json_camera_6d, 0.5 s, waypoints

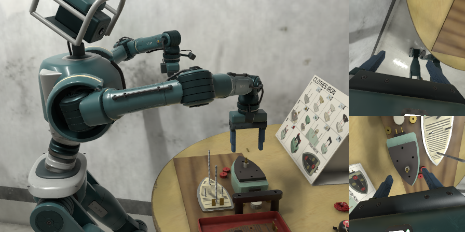R 235 100 1286, 3 94 34, -99 7 -9, 79. L -6 -102 1602, 3 94 35, 10 35 -93, 110. Base. Camera 1467, -4 -94 -35
{"right": {"position": [0.235, 0.100, 1.286], "rotation": [0.104, 0.338, -0.935, -0.994, 0.068, -0.085], "gripper": 0.079}, "left": {"position": [-0.006, -0.102, 1.602], "rotation": [0.994, -0.067, 0.085, 0.103, 0.347, -0.932], "gripper": 0.110}, "base": [0.000, 0.000, 0.000]}

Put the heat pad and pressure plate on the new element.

{"right": {"position": [0.236, 0.115, 1.291], "rotation": [0.105, 0.350, -0.931, -0.994, 0.062, -0.089], "gripper": 0.098}, "left": {"position": [-0.006, -0.102, 1.602], "rotation": [0.994, -0.068, 0.085, 0.103, 0.341, -0.934], "gripper": 0.110}, "base": [0.000, 0.000, 0.000]}
